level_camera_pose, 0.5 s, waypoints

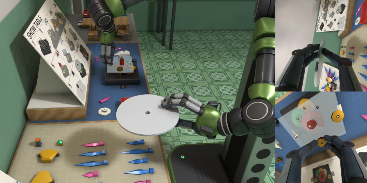R -107 545 1051, 0 100 -1, -27 -1 -96, 14, tips 0 -17 144, 12 14 146, -12 15 146. L 89 447 603, -91 -17 37, -16 98 7, 0, tips 0 9 144, 12 -7 146, -12 -6 146. Base. Camera 625, 1 56 83, 100 -2 0
R473636513500600499473499404014t500500500i500500500m500500500 L522612401409483537484598507000t500500500i500500500m500500500 B500500500

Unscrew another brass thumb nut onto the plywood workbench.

R473636513501600500582500443000t500520491i500485494m500484493 L522612401409483537484599507000t500474485i500527483m500522488
